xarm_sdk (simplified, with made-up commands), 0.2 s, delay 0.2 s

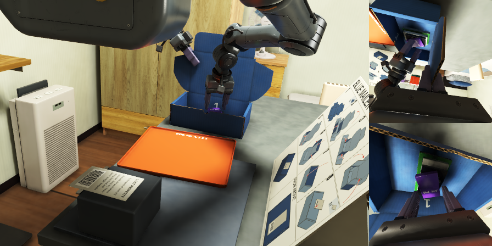R 593 -116 1001, 29 12 -95, -42 91 -1, 57. L 674 -2 1138, -2 -70 -71, 100 -1 -2, 7. Base. Camera -555 -349 1403, 88 27 -38, 32 -94 7
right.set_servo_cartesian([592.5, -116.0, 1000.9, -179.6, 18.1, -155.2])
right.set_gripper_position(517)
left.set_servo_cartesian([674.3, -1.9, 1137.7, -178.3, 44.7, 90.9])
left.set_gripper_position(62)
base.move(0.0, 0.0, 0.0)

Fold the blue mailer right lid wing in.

right.set_servo_cartesian([572.7, -156.4, 1083.8, -179.3, 23.8, -139.2])
left.set_servo_cartesian([674.1, -1.8, 1137.3, -178.1, 44.7, 90.9])
left.set_gripper_position(2)
base.move(0.0, 0.1, 0.0)
